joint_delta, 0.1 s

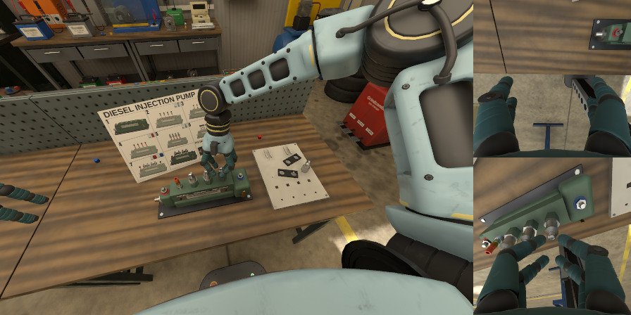R joints 127 11 -133 96 146 -62 164, 408 -24 187, -23 10 -97, -39 -92 0, 16, tips 18 -16 130, 19 16 131, -19 13 129, -19 -13 130. L joints 119 97 -90 124 -76 116 -59, 316 398 306, 0 0 -100, 0 -100 0, 112, tips 19 66 131, 19 -66 131, -19 -66 131, -19 66 131. Torso joints 783. Base. Head -13 52. Camera 127 -15 597, 60 -14 -78, -22 -98 0

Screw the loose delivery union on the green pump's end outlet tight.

R437508585466381379255504t500499501i500502501m500504501r500496501 L500501500500500500499500 B500500500
